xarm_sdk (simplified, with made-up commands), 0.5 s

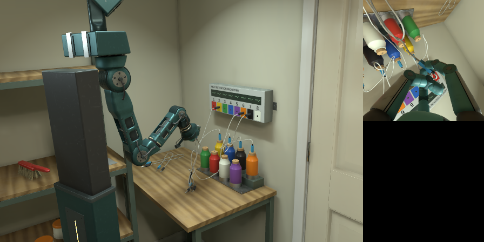R 536 -57 276, 84 30 -45, 24 54 80, 19, tips 0 29 106, 10 6 152, -11 6 152. Base. Camera -727 -948 755, 77 59 -25, 60 -80 -5
arm.set_servo_cartesian([536.2, -56.6, 276.1, 119.5, 22.5, 121.9])
arm.set_gripper_position(109)
arm.move_thumb(0.0, 29.2, 105.9)
arm.move_index(10.2, 5.9, 151.9)
arm.move_middle(-10.8, 6.2, 151.8)
base.move(0.0, 0.0, 0.0)

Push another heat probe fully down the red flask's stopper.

arm.set_servo_cartesian([596.6, -59.8, 260.0, 119.0, 6.3, 92.7])
arm.set_gripper_position(87)
arm.move_thumb(0.0, 29.2, 106.9)
arm.move_index(-8.4, -4.7, 139.9)
arm.move_middle(7.6, -4.9, 139.7)
base.move(-0.1, 0.0, 0.0)
